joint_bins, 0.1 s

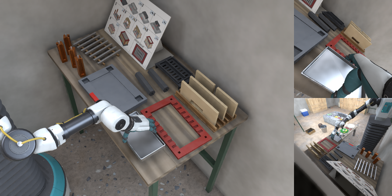R joints 1 52 79 48 -47 8, 432 -591 50, 0 0 -100, 97 -25 0, 96, tips 16 -17 121, 21 113 121, 4 111 123, -12 111 120, -28 103 103. Torso joints 405. Base. Camera -78 -1058 1071, 51 41 -76, 64 -77 0

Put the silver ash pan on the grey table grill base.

131 122 138 116 118 136 255 128 128 128 128 128 128 128 128 128 128 128 128 128 128 128 128 128 128 128
